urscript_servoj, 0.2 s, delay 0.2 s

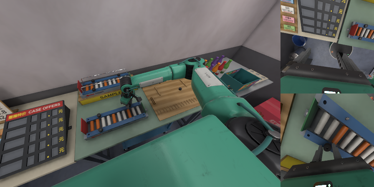R joints 79 33 -98 110 -105 79 -143, 502 -94 899, 1 1 -100, -67 74 0, 32. L joints 19 104 -1 132 112 -94 41, 352 414 1173, 0 0 -100, 0 -100 0, 110. Torso joints 689. Base. Head -22 50. Camera 126 -27 1475, 59 -24 -77, -37 -93 0
servoj([1.3727, 0.5734, -1.7144, 1.9210, -1.8287, 1.3817, -2.4887]) # right
rq_move(181) # right
servoj([0.3363, 1.8174, -0.0194, 2.3082, 1.9621, -1.6454, 0.7089]) # left
rq_move(0) # left
set_torso([0.689])
set_base([0.000, 0.000, 0.0000])
set_head([-0.3841, 0.8713])

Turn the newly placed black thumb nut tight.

servoj([1.3335, 0.5753, -1.6683, 1.9200, -1.8502, 1.4176, -1.9821]) # right
rq_move(220) # right
set_base([0.000, 0.000, 0.0001])
set_head([-0.3829, 0.8714])
